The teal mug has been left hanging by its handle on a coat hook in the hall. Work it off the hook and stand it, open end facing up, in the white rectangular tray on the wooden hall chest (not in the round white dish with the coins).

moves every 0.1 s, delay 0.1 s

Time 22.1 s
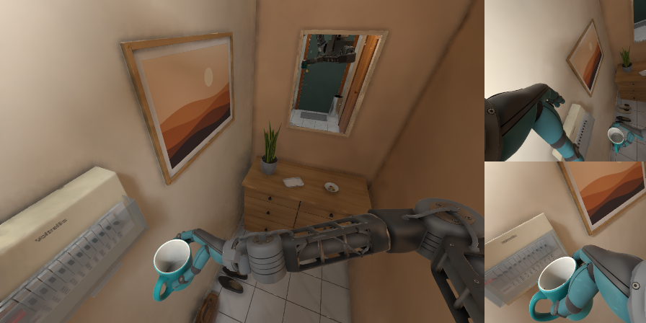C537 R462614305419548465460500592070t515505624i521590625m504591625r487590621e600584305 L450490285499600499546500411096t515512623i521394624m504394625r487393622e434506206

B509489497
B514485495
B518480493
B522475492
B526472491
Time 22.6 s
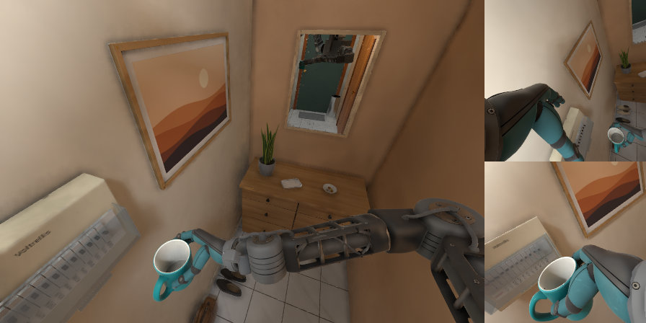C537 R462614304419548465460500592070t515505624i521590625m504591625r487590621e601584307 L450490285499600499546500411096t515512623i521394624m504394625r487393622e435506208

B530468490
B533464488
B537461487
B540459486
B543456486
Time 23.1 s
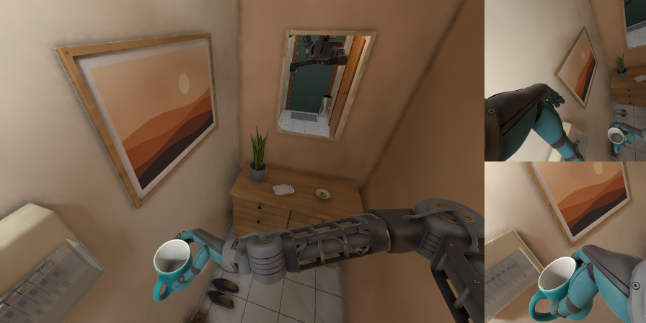C537 R462614304419548465460500592070t515505624i521590625m504591625r487590621e601584307 L451490285499600499546500411096t515512623i521394624m504394625r487393622e435506210

B546453484
B550451483
B553450482
B555449482
B557448482
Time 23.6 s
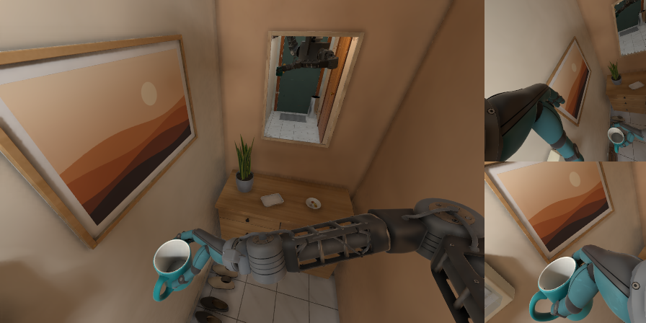C537 R462614304419548465460500592070t515505624i521590625m504591625r487590621e602584308 L450490285499600499546500411096t515512623i521394624m504394625r487393622e435506211

B559448482
B560448481
B561448481
B562449481
B563450481
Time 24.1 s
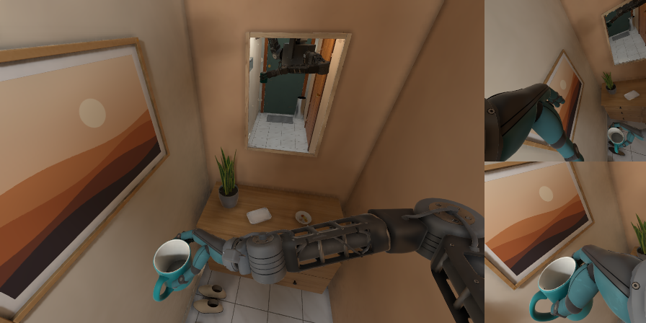C537 R462614304419548465460500592070t515505624i521590625m504591625r487590621e601584309 L450490285499600499546499411096t515512623i521394624m504394625r487393622e435506211

B562452481
B562453481
B561455482
B560457482
B558460483
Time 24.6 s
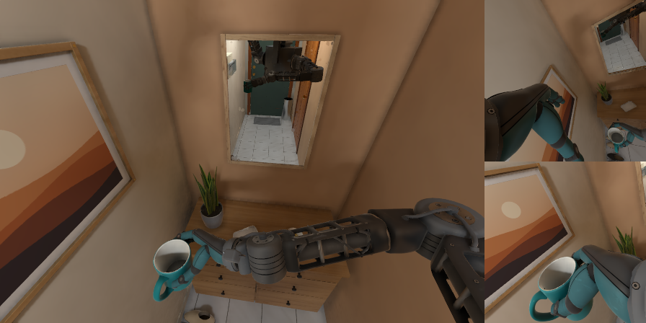C537 R462614304419548465460500592070t515505624i521590625m504591625r487590621e600584305 L450490285499600499546499411096t515512623i521394624m504394625r487393622e434506206

B556462484
Rt501534495i499481499 B553465485
B550467485
B547470486
B544473487
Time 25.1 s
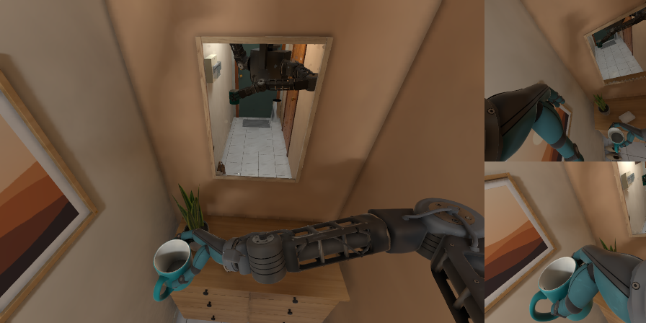C537 R462614305419548465460500592070t515505624i520590625m504591625r487590621e600584305 L450490285499600499546500411096t515512623i521394624m504394625r487393622e434506206

B540477489
B535480490
B530482492
B525485493
B520488494
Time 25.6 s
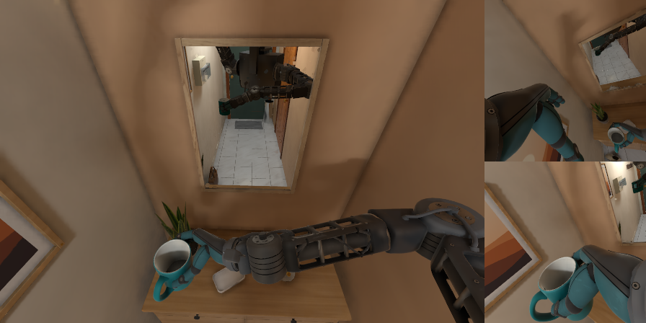C537 R462614304419548465460500592070t515505624i520590625m504591625r487590621e600584306 L450490285499600499546500411096t515512623i521394624m504394625r487393622e434506208

B515492496
B511495497
hold
hold
hold
